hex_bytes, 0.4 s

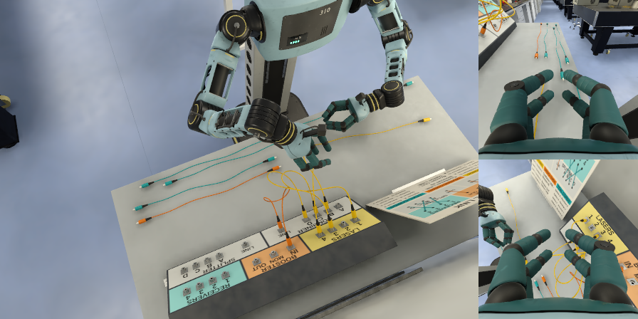R 186 777 338, 70 71 -10, -14 -1 -99, 20, tips 19 -18 131, 19 18 131, -19 18 131, -19 -18 131. L 277 994 564, -91 32 -26, -28 0 96, 14, tips 19 15 131, 19 -15 131, -19 -15 131, -19 14 131. Base. Camera 1075, -3 92 39, 100 3 0

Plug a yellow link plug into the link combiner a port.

7C381B7CB804813805D2B80080080080080080080080080080080080081B80783F8017F4803E088008008008008008008008008008008008006E03D7802
